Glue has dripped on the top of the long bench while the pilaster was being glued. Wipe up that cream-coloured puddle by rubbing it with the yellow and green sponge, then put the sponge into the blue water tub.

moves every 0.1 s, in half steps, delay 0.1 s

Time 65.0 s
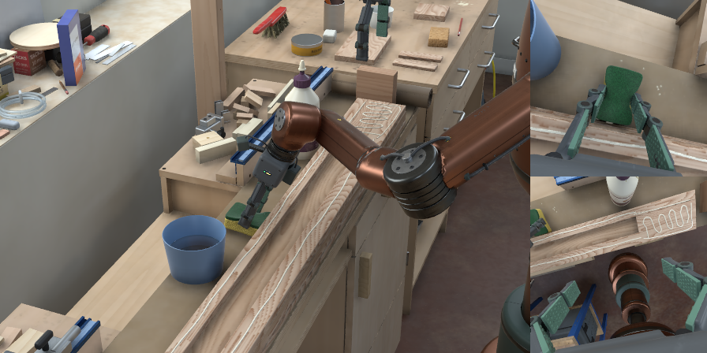C530 R556688710500600500539500592138e615621775 L488762656464592515539500592048e563693574

hold
hold
hold
hold
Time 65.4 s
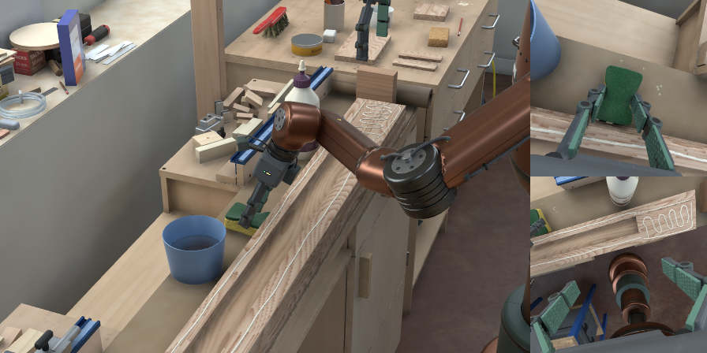C530 R556688710500600500539500592138e615621775 L488762656464592515539500592048e563693574

hold
hold
hold
hold
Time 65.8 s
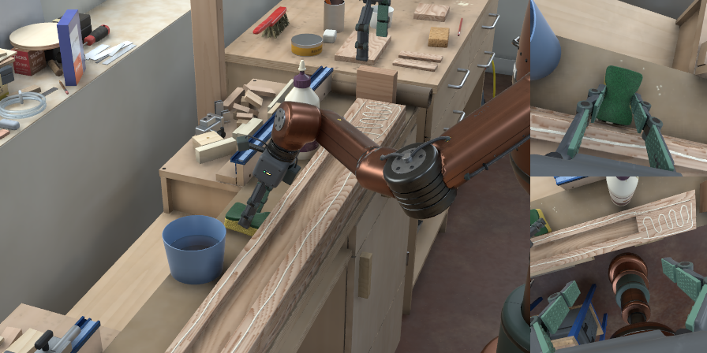C530 R556688710500600500539500592138e615621775 L488762656464592515539500592048e563693574

hold
hold
L498504482
L492506467
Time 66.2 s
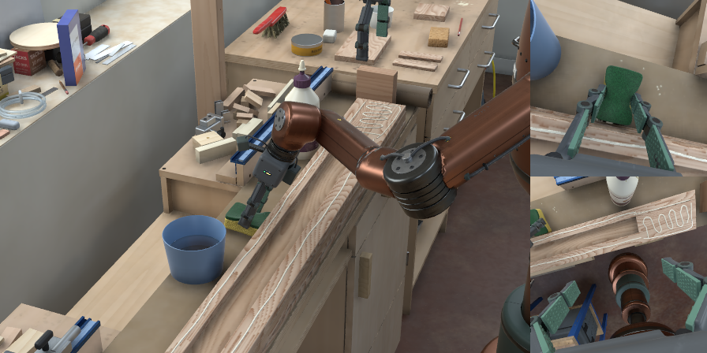C530 R556688710500600500539500592138e615621775 L488762656464592515539500592048e563693574

L489508455
L490508459
L501506485e500494490
L513504520
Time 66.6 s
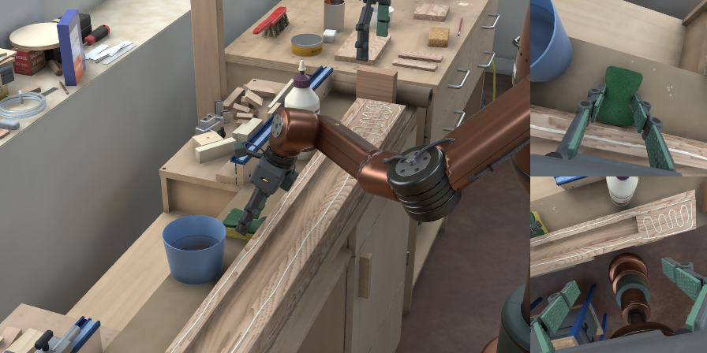C530 R556688710500600500539500592138e615622775 L487763650464592516539499592048e564692569

L527504553
L535504572
L536504576
L529504563
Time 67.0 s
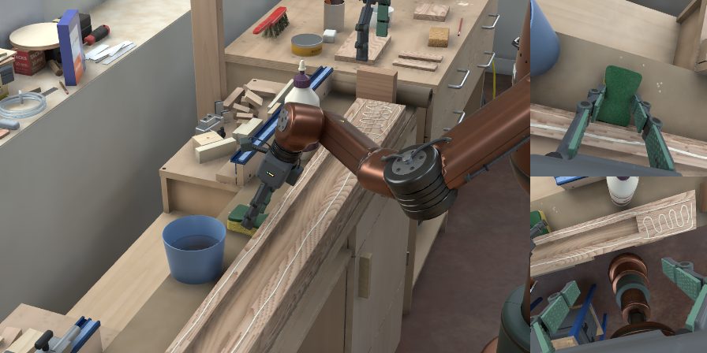C530 R556688710500600500539500592138e615622775 L490763658464592515538500592048e563693573

L511504522
L493504479
L475504438
L465504414
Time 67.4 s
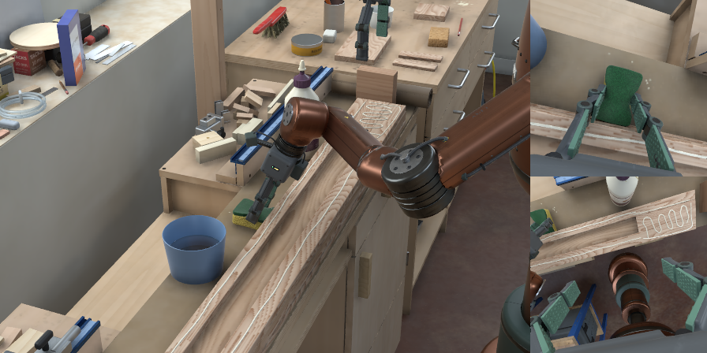C530 R556688710500600500539500592138e615622775 L492763661464592515539500592048e563695577

L464504408e510474446
L470504425
L489502470
L511504520
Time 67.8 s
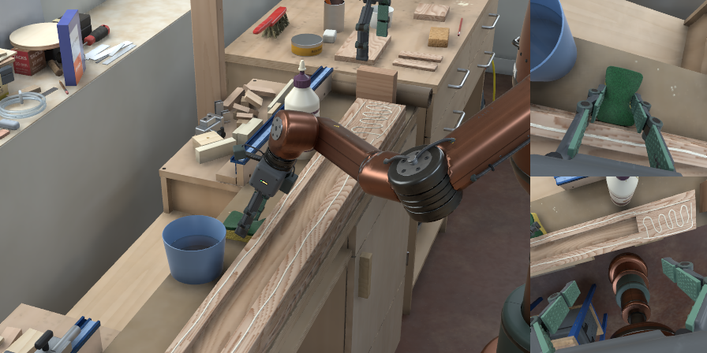C530 R556688710500600500539500592138e615621775 L486763647464592516539499592048e565690568

L529504563
L539504587
L540502593
L535502578
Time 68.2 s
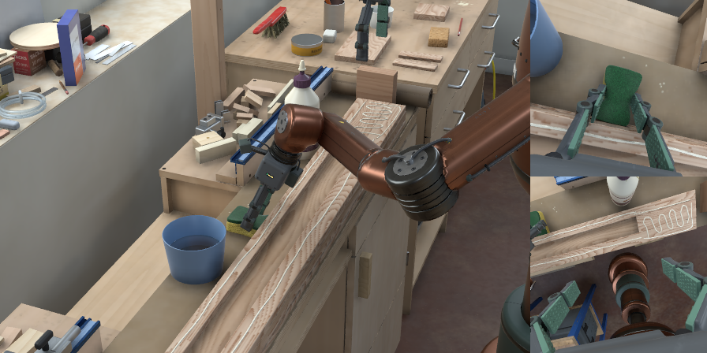C530 R556688710500600500539500592138e615622775 L490763657464592515538500592048e564693572

L516502531
L493504481
L475504436e506482457
L464504410e508476445
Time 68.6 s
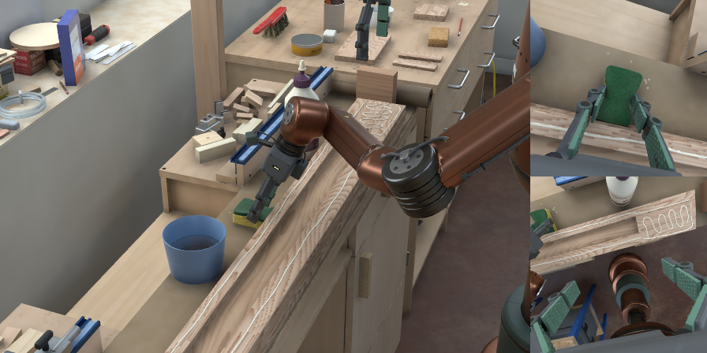C530 R556688710500600500539500592138e615621775 L491763660464592515539500592048e563694575

L461504404e509474442
L469504421
L488504468
L510502518
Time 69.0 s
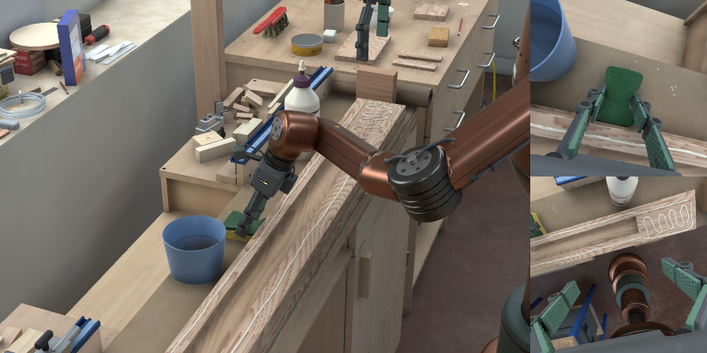C530 R556688710500600500539500592138e615622775 L486763647464592516539499592048e565690567

L530504565
L540502591
L541502597
L535502580
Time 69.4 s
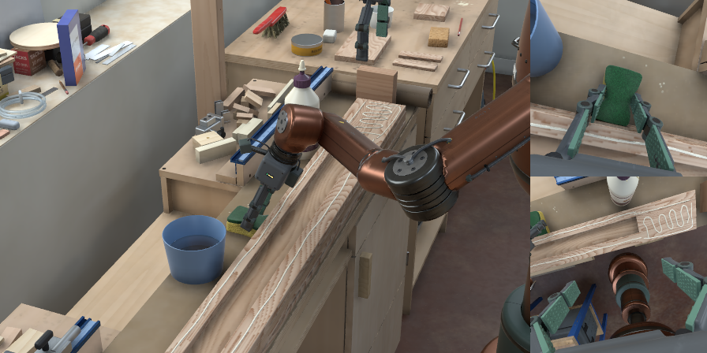C530 R556688710500600500539500592138e615622774 L490763657464592515538500592048e564693572

L515504529
L493504479
L474504434
L464504410e509474444
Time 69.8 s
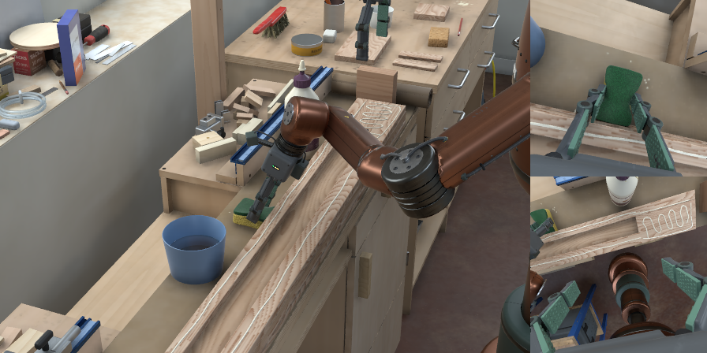C530 R556688710500600500539500592138e615622775 L492763661464592515539500592048e563695577

L461504404
L469504421
L488504468
L510504518
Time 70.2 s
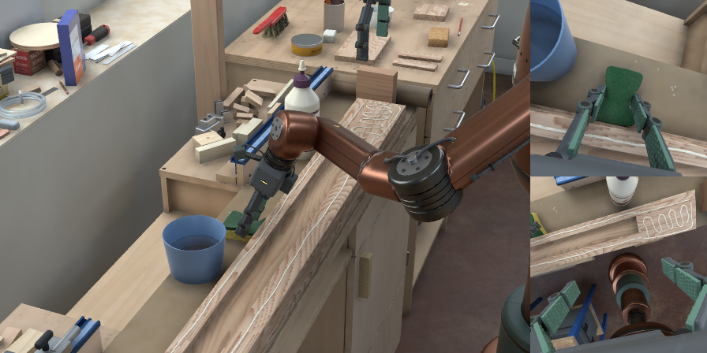C530 R556688710500600500539500592138e615621775 L486763647464592516539499592048e565690568

L529504563
L540502589
L541502595
L534500584500500498500
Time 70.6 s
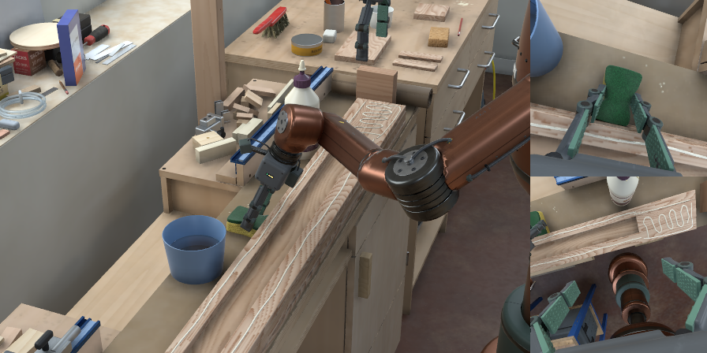C530 R556688710500600500539500592138e614621775 L491763659464592515538500592048e564694575

L519488561495500489500
L502476543491500478500
L487464542486502466500
L481464550485500462500
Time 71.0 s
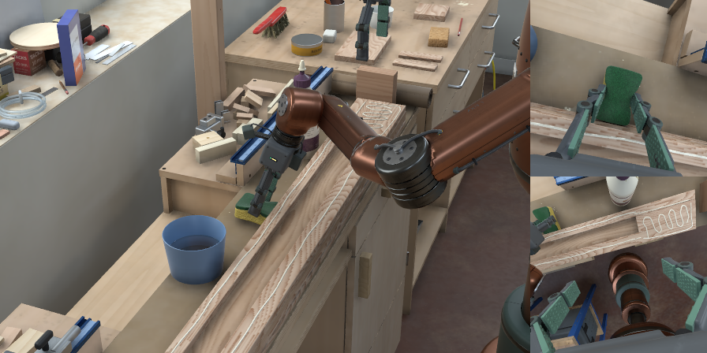C530 R556688710500600500539500592138e615621775 L493761667471595511538501592048e561693583

L483474557485500460500
L487488557485500464500
L492504543487500472500
L496518528492500481500
